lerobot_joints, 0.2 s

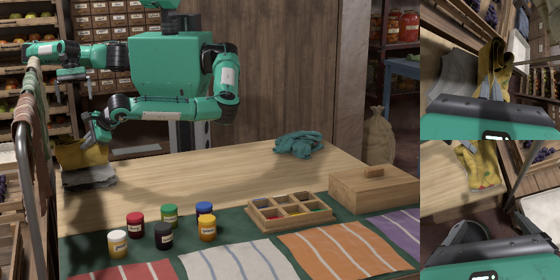R joints 107 82 -91 143 -90 72 -145, 421 -273 1012, 41 27 -87, 48 -87 -5, 110. L joints 73 17 -72 75 102 -61 7, 669 -96 917, -3 -74 -67, -64 -50 58, 4. Torso joints 557. Base. Camera 2066 820 1462, -90 -30 -32, -30 95 -4
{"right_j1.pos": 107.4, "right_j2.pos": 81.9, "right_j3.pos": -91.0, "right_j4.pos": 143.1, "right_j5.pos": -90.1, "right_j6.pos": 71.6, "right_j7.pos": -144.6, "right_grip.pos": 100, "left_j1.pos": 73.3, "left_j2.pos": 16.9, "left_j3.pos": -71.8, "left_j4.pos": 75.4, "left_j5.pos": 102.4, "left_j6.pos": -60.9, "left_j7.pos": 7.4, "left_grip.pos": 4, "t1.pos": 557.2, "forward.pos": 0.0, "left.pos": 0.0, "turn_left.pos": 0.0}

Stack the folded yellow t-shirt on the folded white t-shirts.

{"right_j1.pos": 107.4, "right_j2.pos": 81.9, "right_j3.pos": -91.0, "right_j4.pos": 143.1, "right_j5.pos": -90.1, "right_j6.pos": 71.6, "right_j7.pos": -144.6, "right_grip.pos": 100, "left_j1.pos": 71.9, "left_j2.pos": 16.4, "left_j3.pos": -70.5, "left_j4.pos": 72.2, "left_j5.pos": 104.8, "left_j6.pos": -62.2, "left_j7.pos": 4.6, "left_grip.pos": 0, "t1.pos": 557.2, "forward.pos": -0.3, "left.pos": 0.0, "turn_left.pos": 0.0}
